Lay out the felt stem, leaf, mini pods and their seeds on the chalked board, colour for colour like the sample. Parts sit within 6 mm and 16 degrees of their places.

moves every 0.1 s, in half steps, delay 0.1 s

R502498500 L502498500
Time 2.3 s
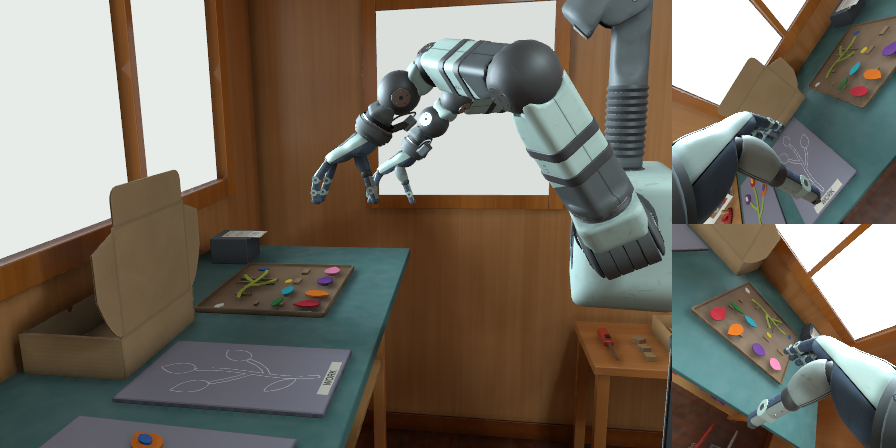C512 R531564606499600500406500533081t513490603i518589604m503590605r489590602e619507620 L505547515500600500595500468081t513510603i518411604m503411605r489410602e562499450

Rm500499500
Ri498500500m500484499r500491501
Ri496500500m500463488r500464495 L502500498
Ri496500500m501454468r502447472
Ri497500500m502466464r502458456
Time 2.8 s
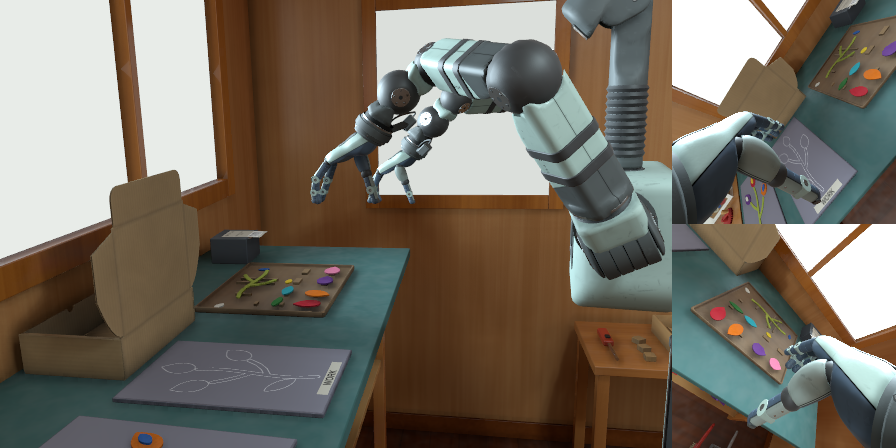C512 R531564606499600500406500533073t513490603i515589604m503561598r489564601e619507620 L505547515500600500595500468081t513510603i518411604m503411605r489410602e562499450

Rm501485474r502482465
Rr501497483
Rm500499494r500499494
Rr500500495
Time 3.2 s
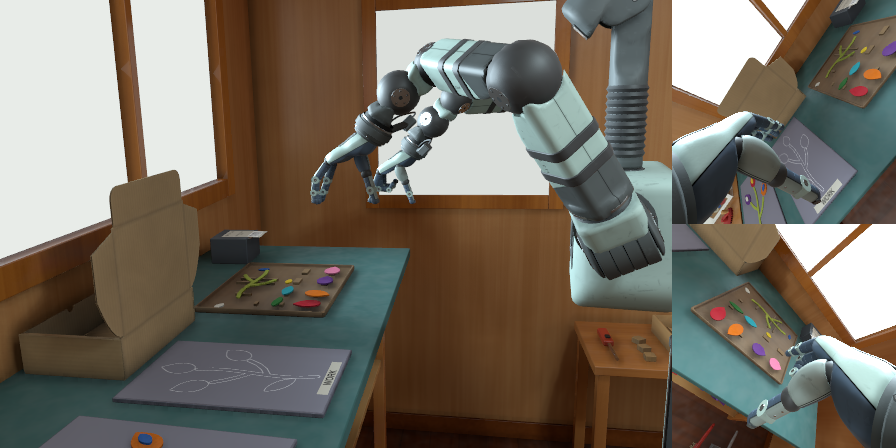C512 R531564606499600500406500533061t513489603i513589604m505536565r492533559e619507620 L505547515500600500595500468081t513510603i518411604m503411605r489410602e561499450

B501500502
B503500509
R502500498 B506499518
Rm500500499 B509498527
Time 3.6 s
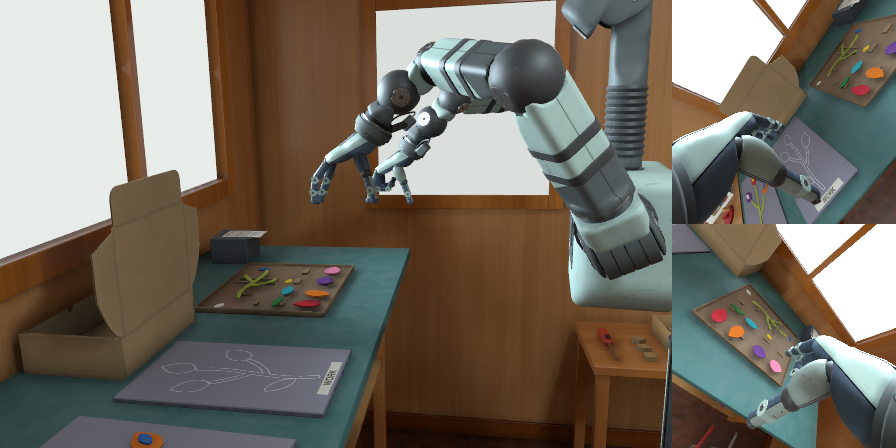C512 R528564603499600500405499530061t513489603i513589604m505536563r491533555e614507620 L504547512500600500595500470081t513510603i518411604m503411605r489410602e562499448

B513498536
B515498544
B518498551
B520498557
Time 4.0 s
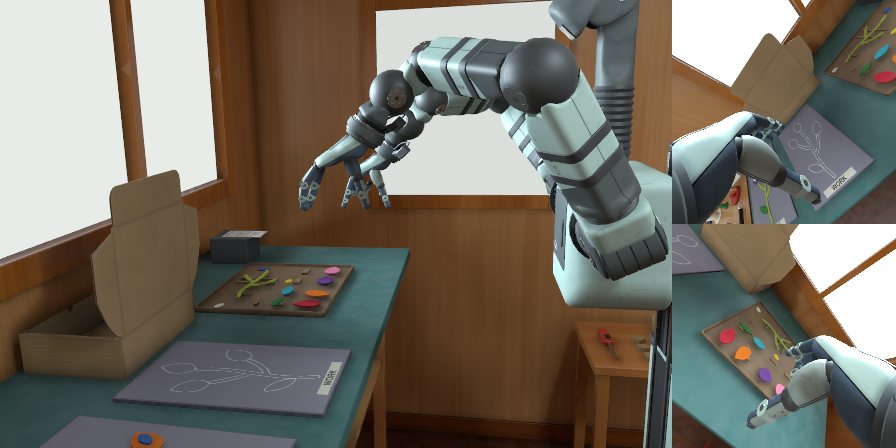C512 R514564594500600500402500520061t513489603i513589604m505536562r491533555e601507619 L500547500500600500598500481081t513510603i518411604m503411605r489410602e564499444

B522498564
B523498569
B525497573
B526497576
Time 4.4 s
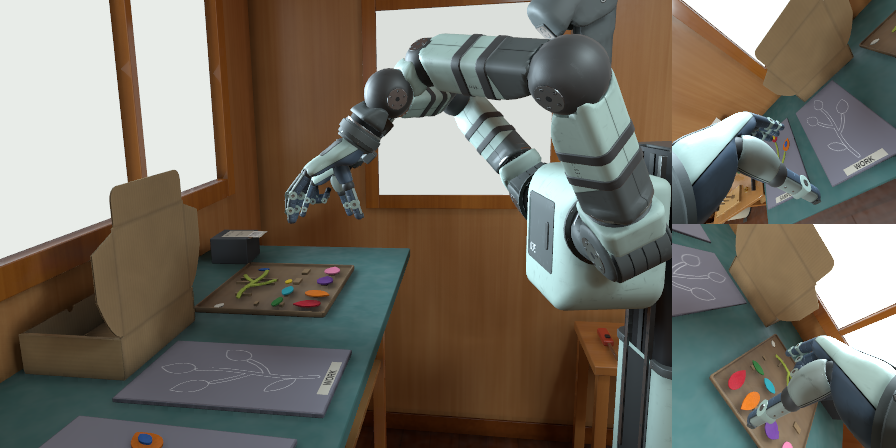C512 R488564567500600500400500497061t513489603i513589604m505536562r491533555e564507612 L496547473500600500600500504081t513510603i518411604m503411605r489410602e572499432

B527498578
B528498581
B528497581
B527497579
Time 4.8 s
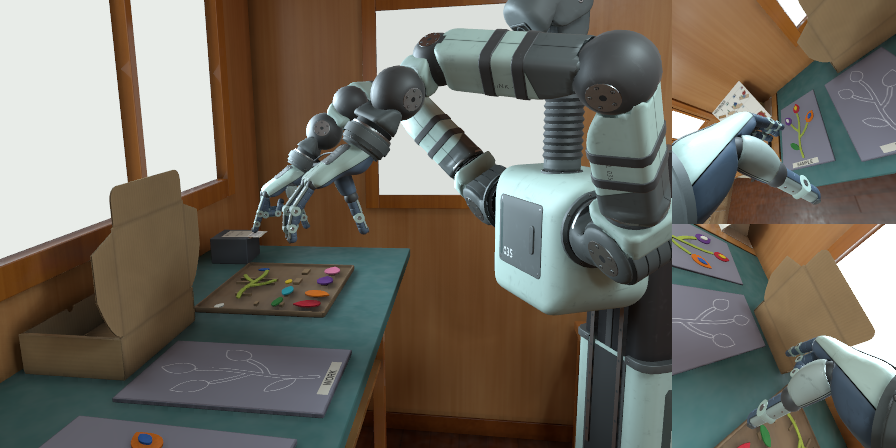C512 R470564538500600500403500476061t513489603i513589604m505536562r491533555e539507600 L498547448500600500597500525081t513510603i518411604m503411605r489410602e580499425

B527498577
B526498575
B525497572
B523497567
